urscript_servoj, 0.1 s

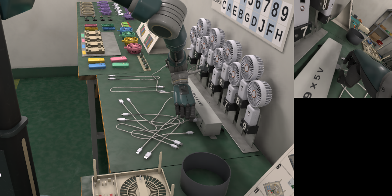R joints 18 67 -62 69 -119 85 -10, 228 -574 825, -7 -14 -99, -94 -33 11, 12, tips 18 28 106, 17 66 108, 6 43 74, -10 41 65, -22 39 59. Torso joints 878. Base. Camera -738 -601 1470, 85 17 -51, 22 -97 4
servoj([0.3087, 1.1699, -1.0795, 1.2018, -2.0753, 1.4751, -0.1713])
rq_move(224)
set_thumb([0.018, 0.028, 0.106])
set_index([0.017, 0.066, 0.108])
set_middle([0.006, 0.043, 0.074])
set_ring([-0.010, 0.041, 0.065])
set_little([-0.022, 0.039, 0.059])
set_torso([0.878])
set_base([0.000, 0.000, 0.0000])

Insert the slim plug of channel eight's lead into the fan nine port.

servoj([0.2059, 1.3191, -1.0963, 1.4864, -2.1010, 1.4089, -0.0027])
rq_move(227)
set_thumb([0.018, 0.029, 0.106])
set_index([0.017, 0.066, 0.107])
set_ring([-0.010, 0.040, 0.065])
set_base([0.000, 0.000, -0.0001])
